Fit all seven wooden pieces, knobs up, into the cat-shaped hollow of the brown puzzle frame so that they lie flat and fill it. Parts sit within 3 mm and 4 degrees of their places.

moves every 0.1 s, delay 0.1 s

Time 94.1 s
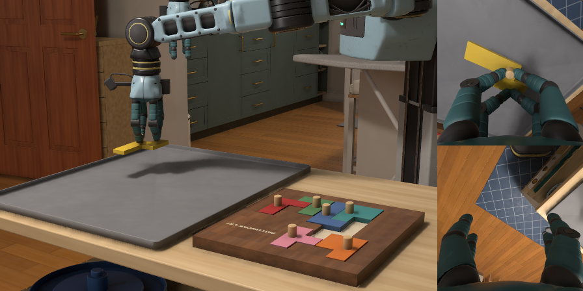C513 R474541699499600501511501401112t519434631i519566631m481566631r481434631e523497749 L462578600499600500509500600007t519511630i519488631m481496628r481506628e533513578

hold
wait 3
L495501500
hold
hold
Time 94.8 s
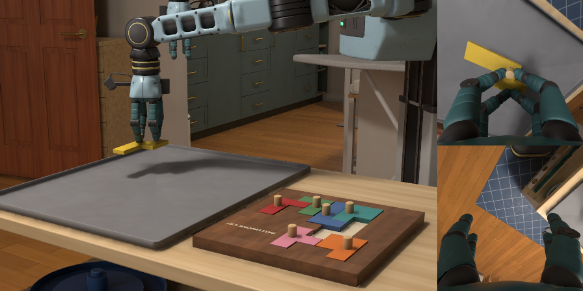C513 R474541699499600501511501401112t519434631i519566631m481566631r481434631e524497749 L462577600500600500509500600007t519511630i519488631m481496628r481506628e533513578

hold
hold
L505502489500492499500
L515501477500482499500
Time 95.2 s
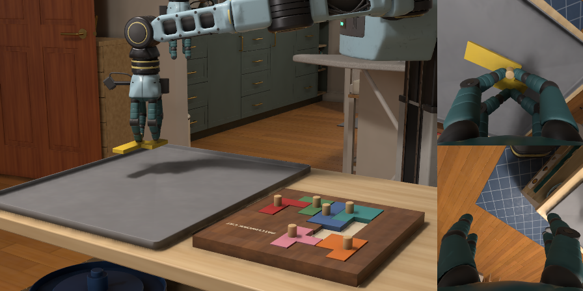C513 R474541699499600501511501401112t519434631i519566631m481566631r481434631e524497749 L462577600500600500508500600007t519511630i519488631m481496628r481506628e533513578

L526500462499470499500
L533500453499461499500
L539501446499455498500
L542502442500453498500
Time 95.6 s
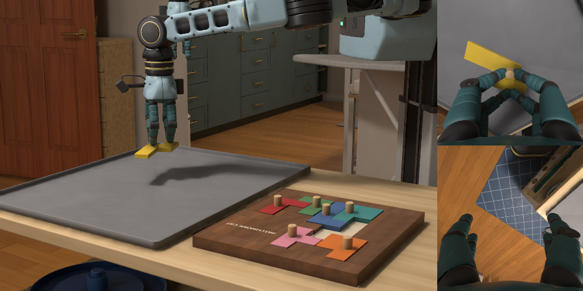C513 R474541699499600501511501401112t519434631i519566631m481566631r481434631e523497749 L472577587500600499471501596007t519511630i519488631m481496628r481506628e540511564

L543502440500453498500
L544502440500453497500
L544502440500453497500
L544502440501453497500
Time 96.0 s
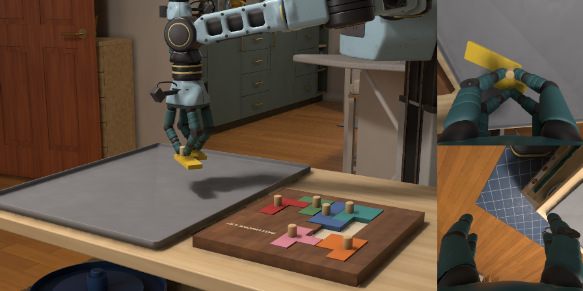C513 R474541699499600501511501401112t519434631i519566631m481566631r481434631e524497749 L488576566502600499423502564007t519511630i519488631m481496628r481506628e555510546

L543502440501452497500
L543503439501452497500t500479489i500535476
L544503439501453497500
L544503439501453497500
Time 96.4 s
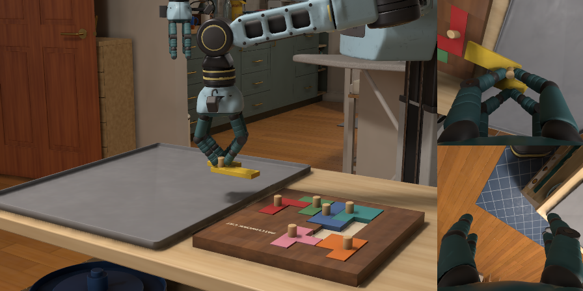C513 R474541699499600501511501401112t519434631i519566631m481566631r481434631e524497749 L507576542504600502400504503007t519511630i519488630m481496628r481506628e576509535

L544503439502453497500
L543502439502453498500
L543502439502454498500
L543503440501454498500
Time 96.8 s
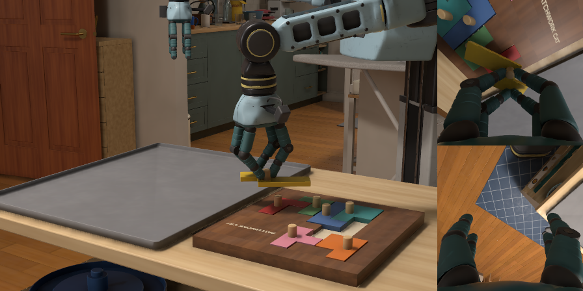C513 R474541699499600501511501401112t519434631i519566631m481566631r481434631e524497749 L521576524503600506412506453007t519511630i519488630m481496628r481506628e588508532

L543504440502454498500
L541504442502454499500
L536506449502458499500
L529507457501463499500
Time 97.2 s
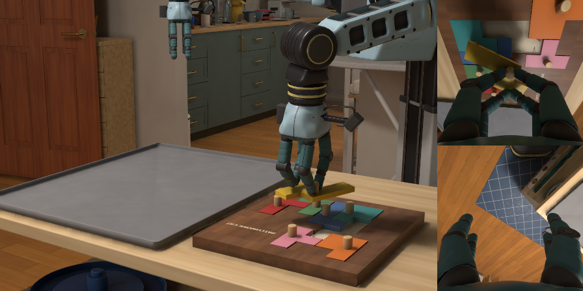C513 R474541699499600501511501401112t519434631i519566631m481566631r481434631e524497749 L537577504500599510452509413007t519511630i519488630m481496628r481506628e598507532

L520509469501472500500
L513512479500480500500
L506517487500489500500
L501521493
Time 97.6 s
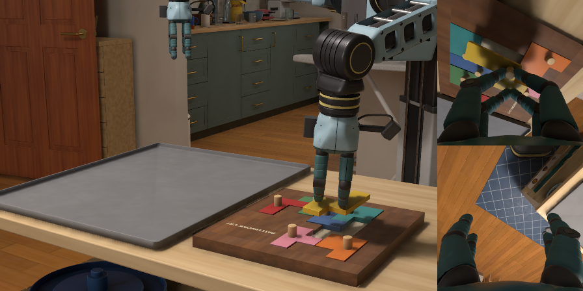C513 R474541699499600501511501401112t519434631i519566631m481566631r481434631e524497749 L545580494496599510484509402007t519511630i519488630m481496628r481506628e600507532

L499521496
L498519497
hold
L499508497
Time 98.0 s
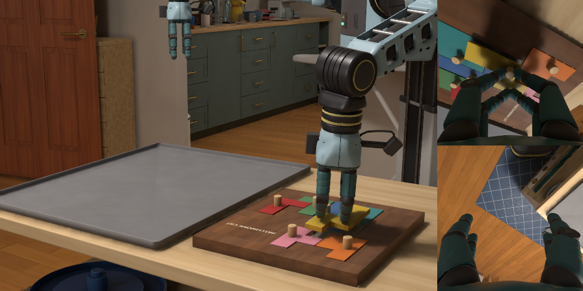C513 R474541699499600501511501401112t519434631i519566631m481566631r481434631e524497749 L545586493496599510485509402007t519511630i519488630m481496628r481506628e598508532

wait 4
L498503496
hold
hold
hold
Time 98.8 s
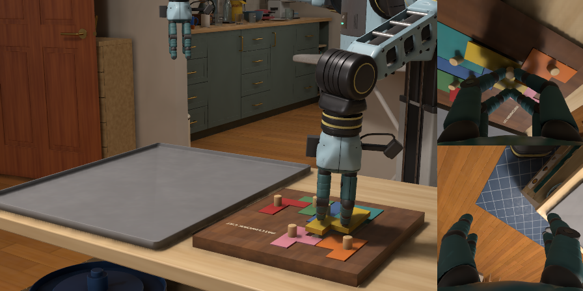C513 R474541699499600501511501401112t519434631i519566631m481566631r481434631e524497749 L545586493496599510485509402007t519511630i519488630m481496628r481506628e598508532

L499504497501499499500
L499505497
L499507497
L499508497
hold
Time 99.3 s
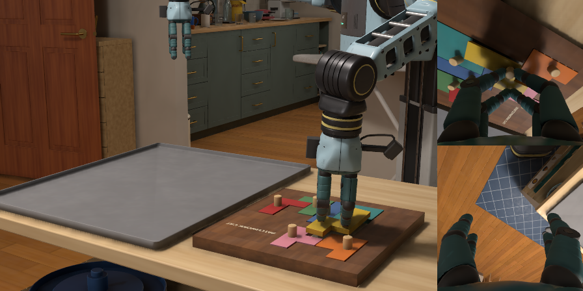C513 R474541699499600501511501401112t519434631i519566631m481566631r481434631e524497749 L545587493497599510486510401007t519511630i519488630m481496628r481506628e598508532

L499506496
L499505494
L500504493
L500504494
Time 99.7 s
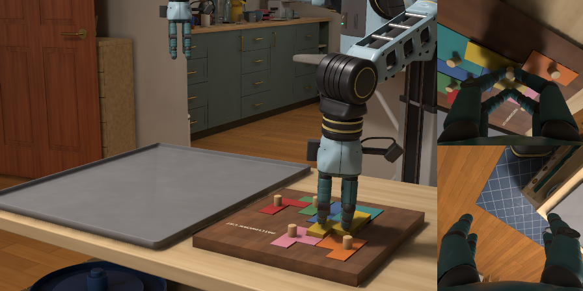C513 R474541699499600501511501401112t519434631i519566631m481566631r481434631e524497749 L545587493497599510486510401007t519511630i519488630m481496628r481506628e597509532

L499505495
L498506497499500499500
L498507497497500498500
L498507498496500497500
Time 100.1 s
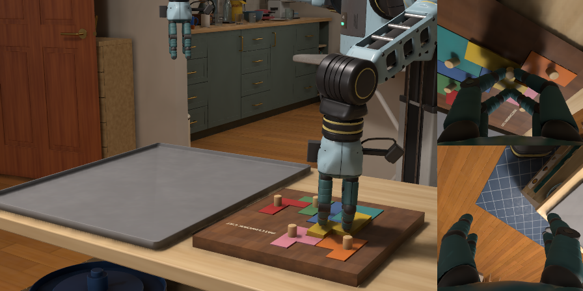C513 R474541699499600501511501401112t519434631i519566631m481566631r481434631e524497749 L545588492498600509486508401007t518511630i519488630m481496628r481506628e597509532

L498507498496500498500
L497507499497500498500
L498507498498500499500
L498505498499500499500
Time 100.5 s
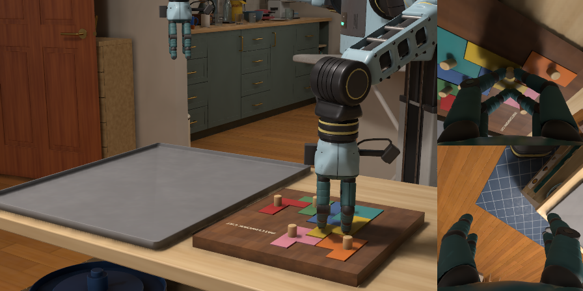C513 R474541699499600501511501401112t519434631i519566631m481566631r481434631e524497749 L545589493500600504486504401007t518511630i519488630m481496628r481506628e597509532

Lt500479490i500536475
hold
hold
L498504497t500489495i500520490m500514492r500486492
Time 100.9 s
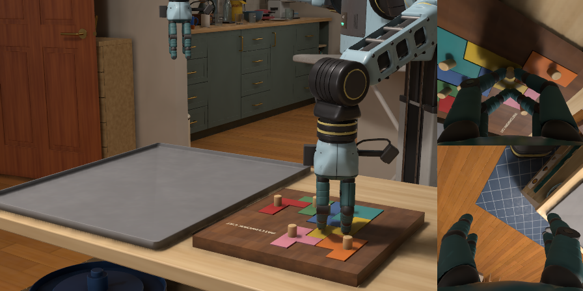C513 R474541699499600501511501401112t519434631i519566631m481566631r481434631e524497749 L545589493500600503486503401007t518512630i519489630m481496628r481506628e598509532

Lt500499500i500499500m500499500r500499500
Lt500502500i500498500m500498500r500502500
Lt500502500i500497500m500498500r500503500
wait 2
L499497497t500505500i500496500m500492501r500507501
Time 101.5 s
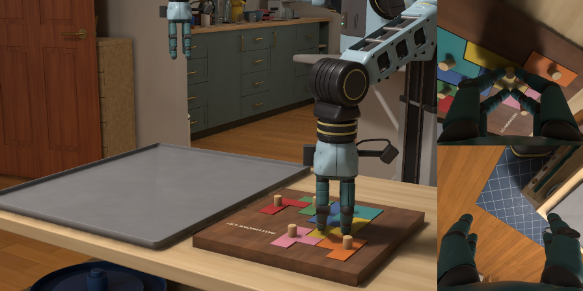C513 R474541699499600501511501401112t519434631i519566631m481566631r481434631e524497749 L545589493500600503486503401013t518514631i519485631m481493628r481509628e597509532

L499486497i500496500m500490502r500509502
L499470497t500512500i500489500m500483502r500516502
L499455497t500522500i500479500m500474502r500525502
L498446498t500522500i500477500m500474501r500525501
